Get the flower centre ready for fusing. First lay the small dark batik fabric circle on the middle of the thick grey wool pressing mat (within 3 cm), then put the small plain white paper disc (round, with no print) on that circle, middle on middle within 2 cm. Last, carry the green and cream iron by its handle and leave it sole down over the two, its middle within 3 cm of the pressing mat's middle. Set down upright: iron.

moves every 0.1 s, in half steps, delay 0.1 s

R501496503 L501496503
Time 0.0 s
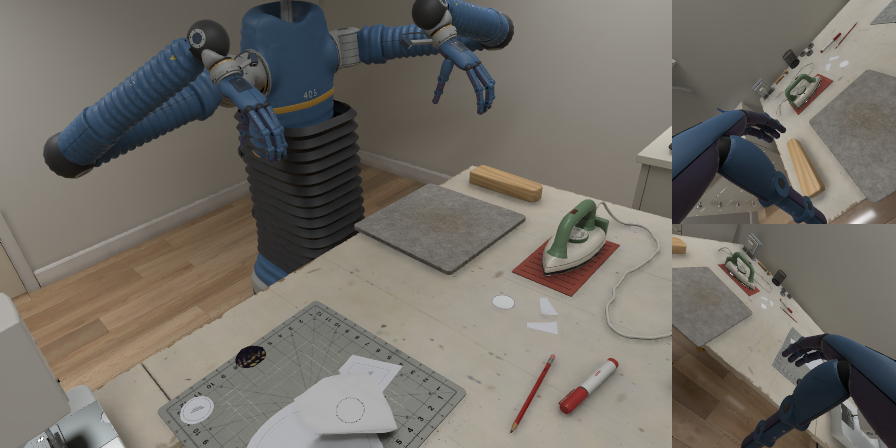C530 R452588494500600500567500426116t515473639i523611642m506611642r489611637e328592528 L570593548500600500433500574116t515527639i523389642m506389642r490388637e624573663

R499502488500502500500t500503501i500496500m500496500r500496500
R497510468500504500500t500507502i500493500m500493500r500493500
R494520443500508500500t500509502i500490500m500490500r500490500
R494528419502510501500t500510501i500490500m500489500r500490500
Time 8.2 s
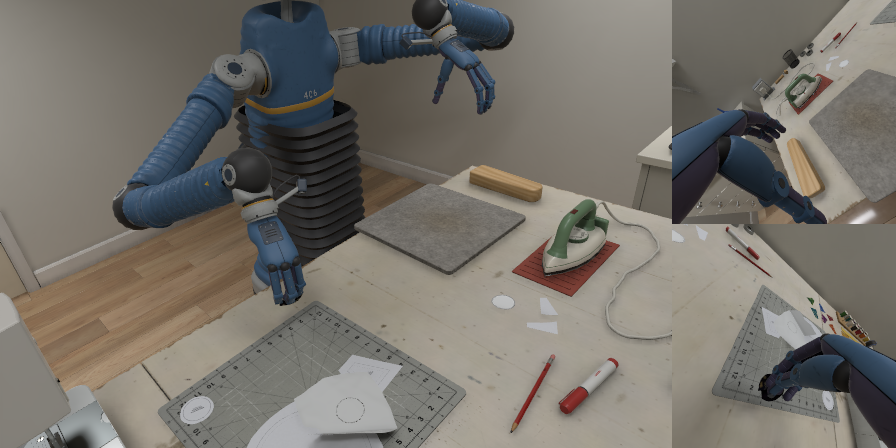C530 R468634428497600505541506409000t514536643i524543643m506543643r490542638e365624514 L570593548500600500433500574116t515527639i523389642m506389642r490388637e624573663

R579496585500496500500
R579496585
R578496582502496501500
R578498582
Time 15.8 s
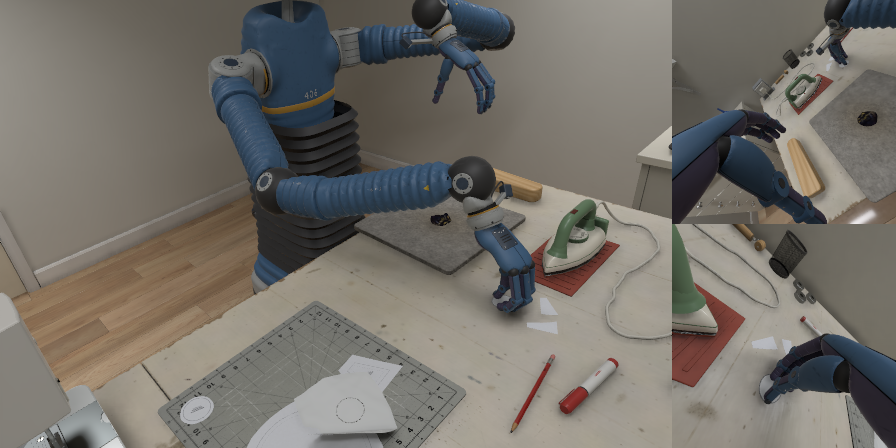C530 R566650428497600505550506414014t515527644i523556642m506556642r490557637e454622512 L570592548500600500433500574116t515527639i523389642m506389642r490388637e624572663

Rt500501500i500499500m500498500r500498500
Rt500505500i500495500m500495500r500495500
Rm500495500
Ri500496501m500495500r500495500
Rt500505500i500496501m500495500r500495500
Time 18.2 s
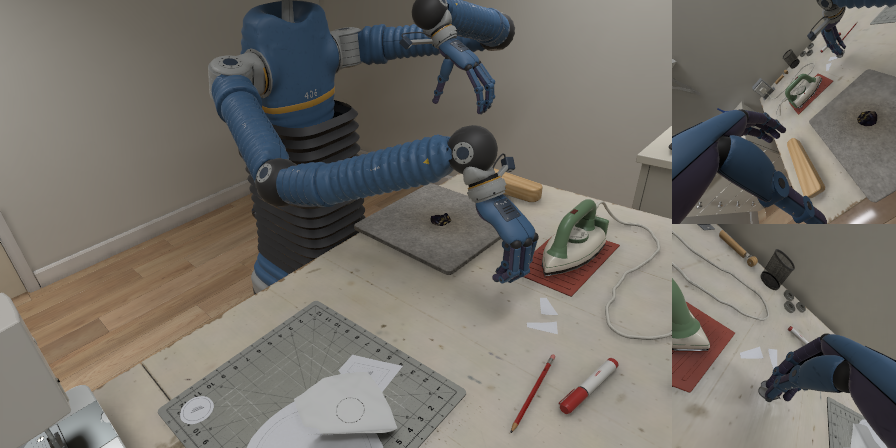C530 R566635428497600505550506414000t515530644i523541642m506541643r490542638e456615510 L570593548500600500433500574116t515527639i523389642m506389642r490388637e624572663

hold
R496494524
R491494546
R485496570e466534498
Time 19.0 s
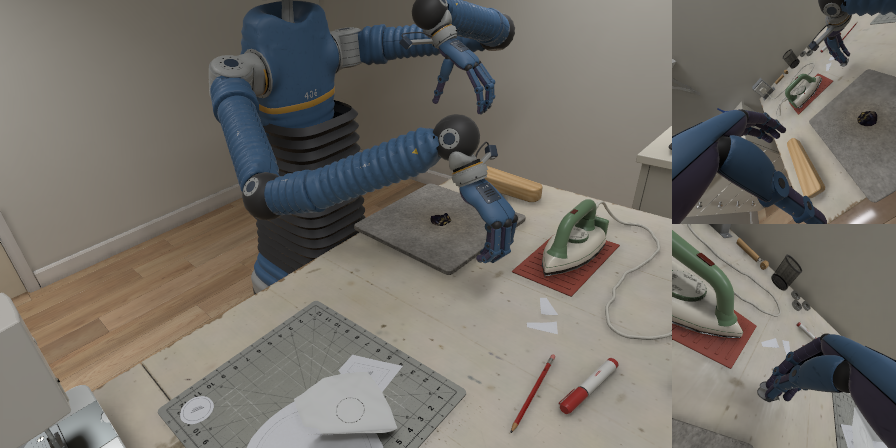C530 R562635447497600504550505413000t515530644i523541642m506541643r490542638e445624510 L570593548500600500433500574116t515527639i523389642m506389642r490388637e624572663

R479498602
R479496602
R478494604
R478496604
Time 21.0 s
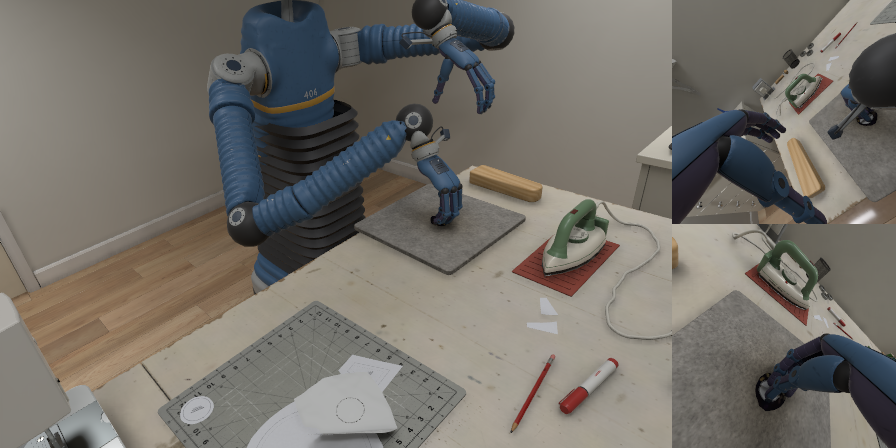C530 R552646503497600505550506414005t515529644i523549642m506550642r490550637e430646517 L570593548500600500433500574116t515527639i523389642m506389642r490388637e624572663

Rt500495500i499503500
Ri499502500
Rt501495500
Rr500501500
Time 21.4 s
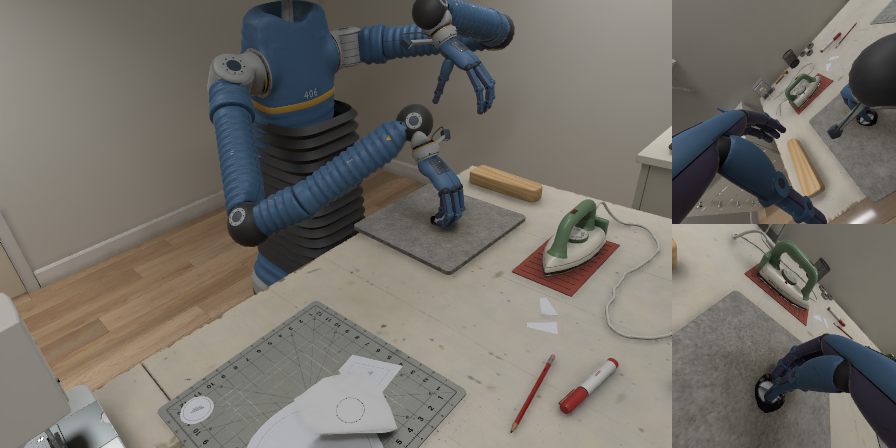C530 R552646502497600505550506414016t515526644i523558642m506557642r490558637e430646517 L570593548500600500433500574116t515527639i523389642m506389642r490388637e624572663

Rt501495500
hold
Rt500495500
R500500504t500493500i500501500m500502500r500502500 L503498499t500499501i500502500m500502500r500502500
R500492504 L512498483t500496502i500505500m500505500r500505500
R498482504r500501500 L525498463t500493502i500508500m500508500r500508500
R499466502t500499500e507484490 L542500440t500490502i500510500m500510500r500510500
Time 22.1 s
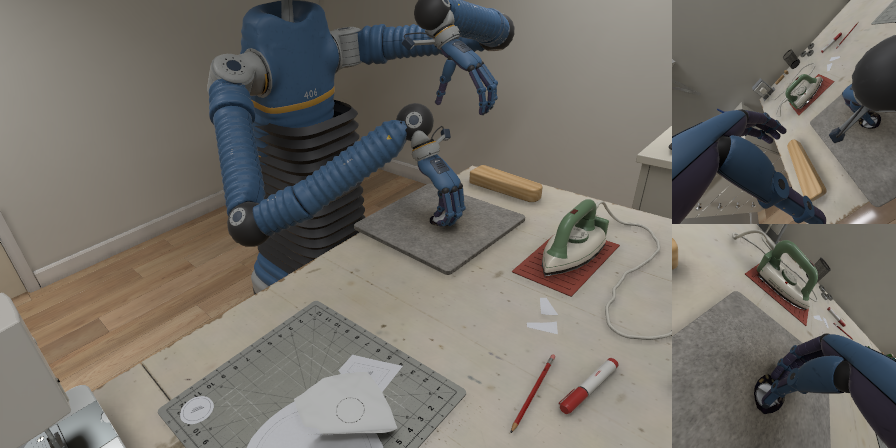C530 R552646503497600505550506414023t515520644i523558642m506559642r490560637e431646517 L572593545500600500433500574116t515525640i523393642m506393642r490392637e624573662

R497450501t500503500 L553502423t500490501i500511500m500511500r500511500
R486432496t500504500 L559502415t500491503i500511500m500511500r500511500e481504459
R470420493t500499500i500504500m500504500r500504500 L561502411t500490501i500510500m500511500r500511500e478500455
R444424484t500494500i500508500m500507500r500507500 L561500411t500489500i500510500m500511500r500510500e475502452
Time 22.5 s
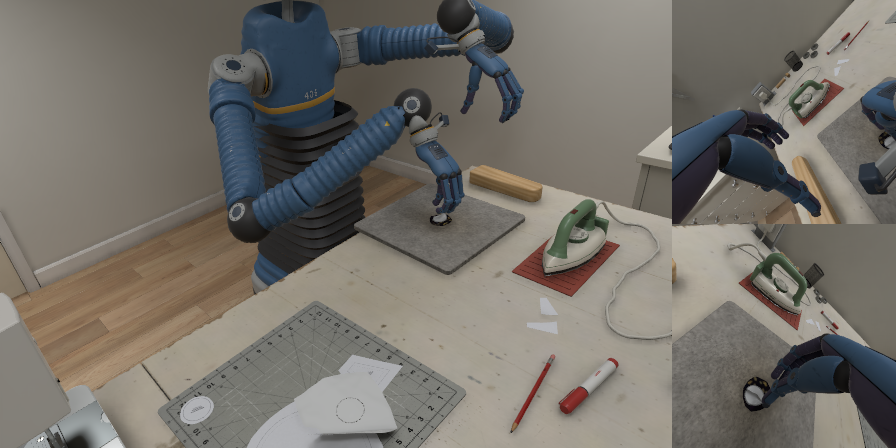C530 R550635502497600505550506414021t515523644i523559642m506559642r490560637e432641514 L583594528499600501433499574090t515512644i523407642m506406642r490406637e621573655

R425444478t500490499i500511500m500510500r500510500e445478480 L561504411t499490498i500510500m500511500r500510500e471506446
R414452471t500489499i500511500m500511500r500511500e416456472 L562502409t499498499i500511500m500511500r500511500e468504444
R412456472t500489499i500511500m500511500r500511500e405446472 L564502410t500498497i500511500m500510500r500511500e463502440
R409458473t500489499i500509500m500509500r500509500e398438473 L563502412t501495499i500505500m500505500r500505500e458502436
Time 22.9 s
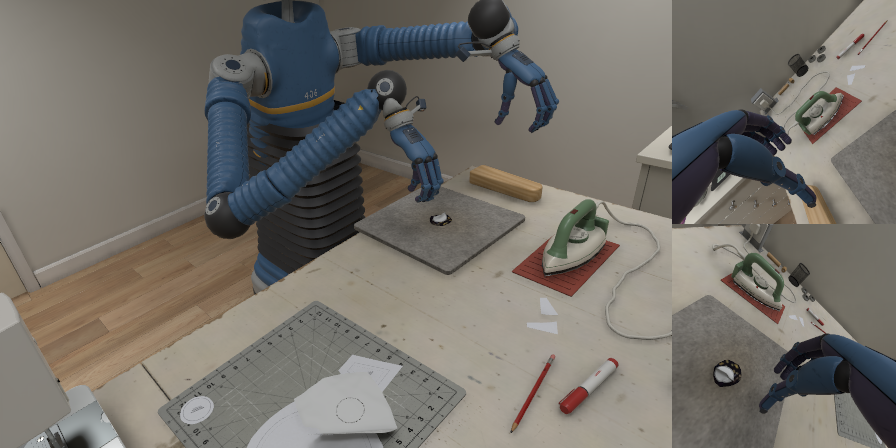C530 R534623497497600505550506414044t515513644i523572642m506572642r489572637e421634509 L596595509499600501433499574069t514504643i523420642m506421642r490420637e615572644

R411460474e403450482 L563502412t500492501i500504500m500504500r500504500e452502431
R412456472e414464493 L563502412496500498500t500490502e443500425
R414458473r500501500 L563502412t500498501m500501500e433498418
R412458472 L561504415t500489502i499508499m500504499e423496416
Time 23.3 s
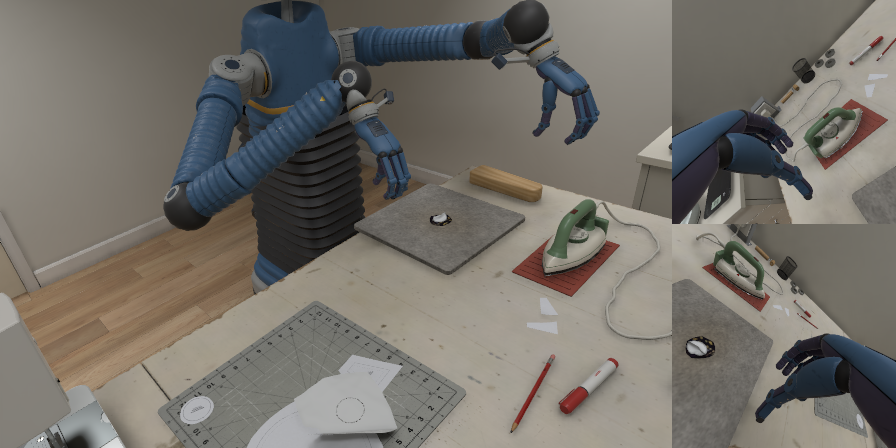C530 R513614490497600505550506414060t515504643i523579642m506579642r489579637e396621505 L611596487499600501433499574054t515495644i523426642m506426642r490425637e601570626

R411460474 L556510422t500499500i500501500m501500500e414496412
R417458475 L545516441t500498499i500499500m500499500e422500424
R425464478 L532528462t500501499e437510444
R444470484 L522534479
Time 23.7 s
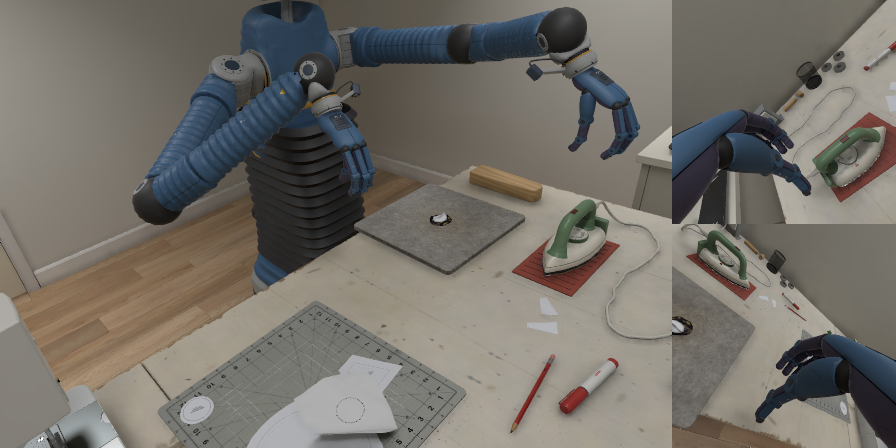C530 R497608484497600505550506414060t515504643i523579642m506579642r489580637e383617506 L620600474499600501433499574051t515493644i523427642m506426642r490425637e590569614

R462478492 L514532489
R481488498 L508520497
L502506501
hold
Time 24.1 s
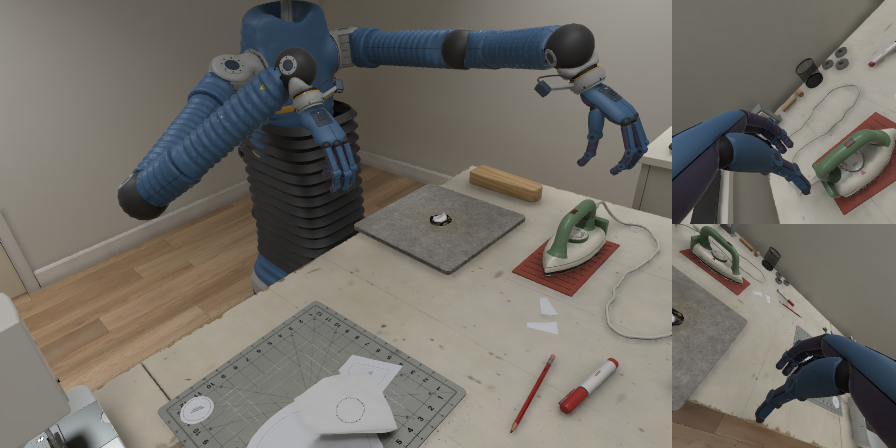C530 R490605482497600505550506414060t515504643i523579642m506579642r489580637e375614508 L623606471500600500433500574051t515492644i523427642m506426642r490425637e585572610

hold
hold
R501496503
L500496504
R503498503
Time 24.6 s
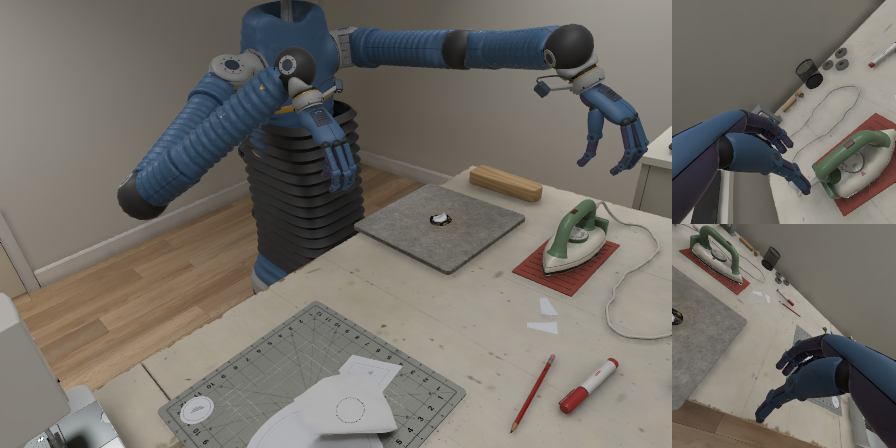C530 R490605482497600505550506414060t515504643i523579642m506579642r489580637e375614508 L623606471500600500433500574051t515492644i523427642m506426642r490425637e585572610

hold
R501496503
hold
hold
L488510497r500502500
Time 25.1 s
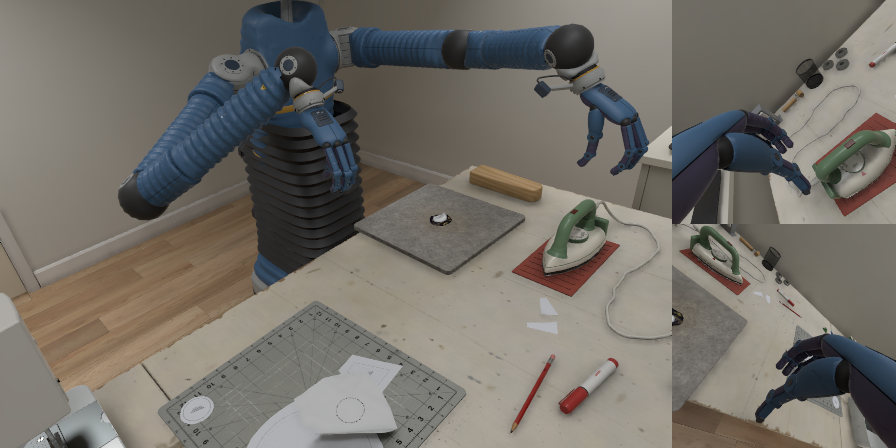C530 R490605482497600505550506414060t515504643i523579642m506579642r489580637e375614507 L623606471500600500433500574051t515492644i523427642m506426642r490425637e585572610

L475526487500502500500t500495501i500502500m500501500
L460542476t500499500i500501500r500501500e457512468
L455550474t500497501i500501500e454512465
L465548480t500492501i500505499m500503500e459520469
